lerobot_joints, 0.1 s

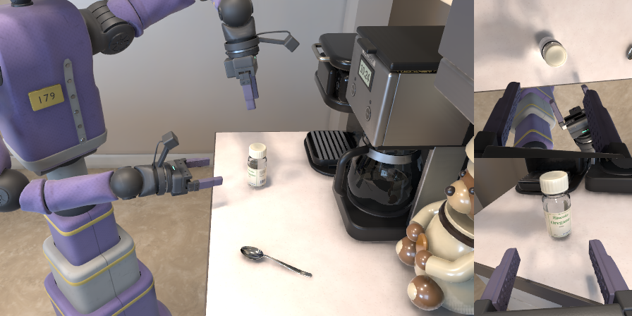R joints 23 5 -57 86 -113 16 -48, 330 186 980, 37 92 -13, 93 -38 0, 68. L joints -27 112 33 110 -81 73 -110, 352 294 1124, 25 2 -97, 59 -79 14, 62. Torso joints 453. Camera 861 -275 1491, -58 59 -56, 72 70 0
{"right_j1.pos": 23.3, "right_j2.pos": 4.5, "right_j3.pos": -57.1, "right_j4.pos": 85.8, "right_j5.pos": -112.6, "right_j6.pos": 15.9, "right_j7.pos": -48.3, "right_grip.pos": 100, "left_j1.pos": -27.4, "left_j2.pos": 111.9, "left_j3.pos": 32.9, "left_j4.pos": 110.4, "left_j5.pos": -81.1, "left_j6.pos": 72.6, "left_j7.pos": -109.5, "left_grip.pos": 91, "t1.pos": 452.8}

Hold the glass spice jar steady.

{"right_j1.pos": 23.1, "right_j2.pos": 4.4, "right_j3.pos": -57.0, "right_j4.pos": 85.8, "right_j5.pos": -113.1, "right_j6.pos": 16.0, "right_j7.pos": -48.1, "right_grip.pos": 100, "left_j1.pos": -37.4, "left_j2.pos": 118.9, "left_j3.pos": 34.2, "left_j4.pos": 102.2, "left_j5.pos": -74.3, "left_j6.pos": 70.6, "left_j7.pos": -133.4, "left_grip.pos": 91, "t1.pos": 452.8}
